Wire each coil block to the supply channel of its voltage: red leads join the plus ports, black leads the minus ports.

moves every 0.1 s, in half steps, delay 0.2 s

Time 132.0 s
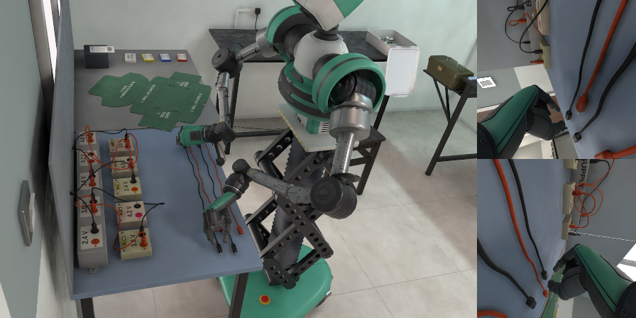C535 R480732604477559577404499472009t515530624i515564625m506543574r490540566l479539559e513668651 L517732480522561424596500527010t515470625i516435626m507456574r490460566l478461560e585671466

R498516499t500502500i500498500 L500520500t500497500i500503500
R500510500t500504500i500495500 L500514500t500494500i500506500
R500506500t500504500 L500508500
R500504500t500504500i500495500 Lt500495500i501506500
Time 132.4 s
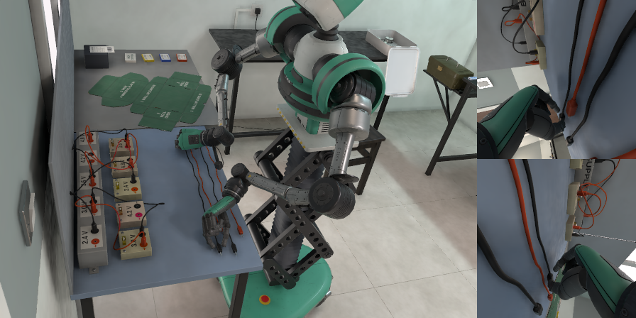C535 R479736603477559577404500472006t515531624i515562625m506543574r490540566l479539559e513669650 L517737481522561424596499527006t515468625i516438626m507456574r490460566l478461560e584673467

Rt500504500i501495500 Lt500495500
R500502500t500504500i501495500 Lt501496498i501505498m500500499r500500499
R500502500t501502499i501496499 Lt501492497i501509497m500500497r500500497l500500498
Rt501507498i501493497m500500498r500500498l500500499 L501502498t501489495i502512495l501500497
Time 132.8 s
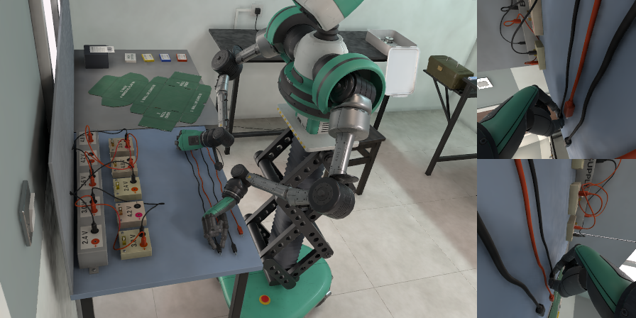C535 R479736603477559577404499472001t515534625i516558626m506543574r490540566l479539559e513670649 L517737481522561424596500527001t515465625i516441626m507456574r490460566l478461560e584673467

Rt502511496i502489495m500500497r500500497l500500497 Lt501492497i501508497m500500497r500500497
Rm500500497l501500497 Lt501496499i501505499m500500497r500500497l501499497
Rt502511496i502489496m500500497r500500497 Lm500500497r500500497
Rm500500497r500500497l501501498 Lm500500497l500499498
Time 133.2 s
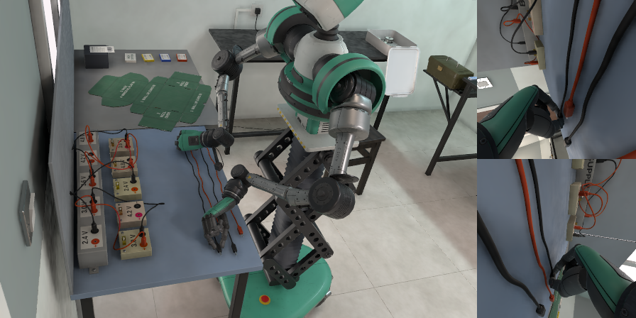C535 R479736603477559577404499472000t515535624i516557625m506543572r490540563l479539557e513670649 L517737481522561424596500527001t515464624i516442625m507456570r490460562l479461556e584673467

R500488500496502499500m500500497l500500498 L500488500504500499500t501493498i501506498m500500497r500499498l500499498
R499464502488504499500m500500497r500500497l500500498 L500462500512502501500t501491497i501507497m500500497r500499498
R491436502477506500500m500500497l500500498 L495434505522502504500t501493498i501506498m500500497r500499498l500499498
R481418501469508499500 L485416515531502507500t500495499i500504499r500499499
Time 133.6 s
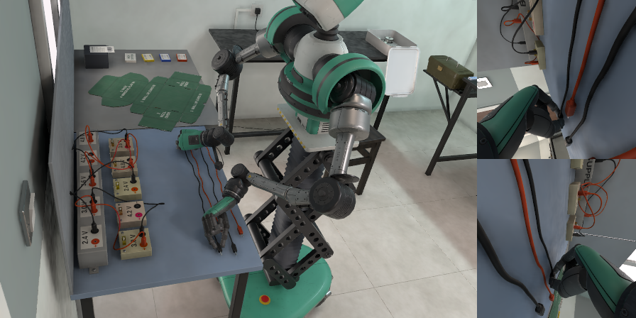C535 R479734603478562575404499473000t515535624i517557625m506543568r490540560l479540554e513669651 L517735481521564426596499527001t515465624i516442626m507456567r490459560l479459554e585672466

R469410499465510498500t501510497m500500497r500501497l500501498e494452550 L473408528535502508500t500494498i500506498e503460470
R457408498463510498500e493450546 L460406538535504508500t500495499i500505498
R447412495465510498500e495454540 L451410548533504507500i501505498m500500501l500501501
R441418496469508499500t502511497m500501498r500501499l500501499e495460532 L444418557532502505500
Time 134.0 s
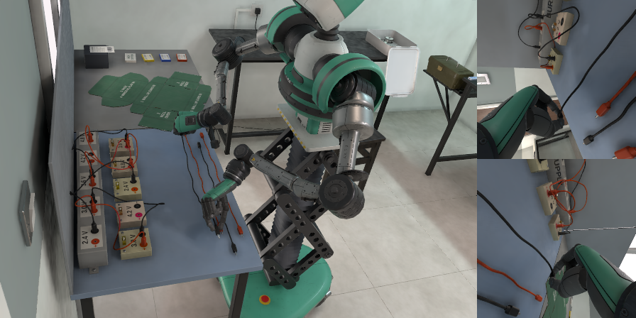C535 R473717603483578560402494480000t515535624i517557625m506544565r490541557l478541552e512660661 L512717486516580442597498524001t515465624i516442625m507456565r490458558l478459553e586664460

R435426494471508500500e495464524 L439426561530502504500r500500501
R431436493471508500500e495470517 L435434567529502506500m500500501
R427448492469508499500r500502499 L432446570529504506500
R426460491467508499500 L428460575531504507500
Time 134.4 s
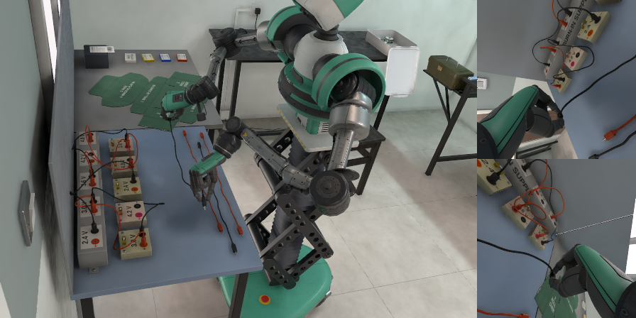C535 R461702601486589542401491487001t515535624i517557625m506545563r490542556l478541551e511652666 L499702499512591460597497522001t515465624i516441625m507456566r490458559l478460554e577665463

R421472492466508501500 L424472576533502507500
R421486494465508500500 L424486578533502507500
R421496494465508498500 L424496578533504507500t501494498i501506498
R419498491465510498500 L424498578533504507500t501493498i501507498m500500499r500499499
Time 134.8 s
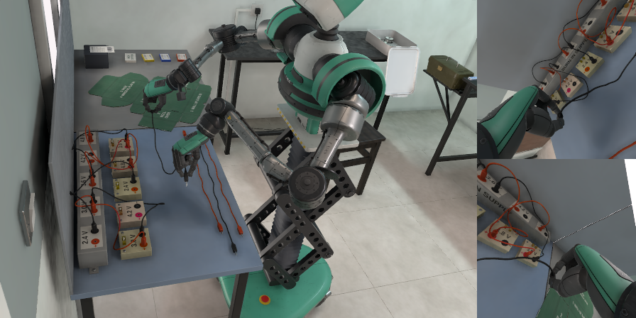C535 R445697598488597521401489495001t515535624i517557625m506545563r490543556l478542551e511650667 L484697515508598481598496519001t515465624i516441625m507456566r490458559l478460554e565669472

R420500489465510500500e491500487 L422500577533502507500t501492497i501508497m500500498r500499498l501499499e455510549
R422502490465510500500 L422500577535502508500t501491497i501509497l501499498e457506550
R421502492466508501500 L424502578535504508500t502490497i502511497m500499498r499499498
R419502491465508500500 L424502578535504510500t502489497
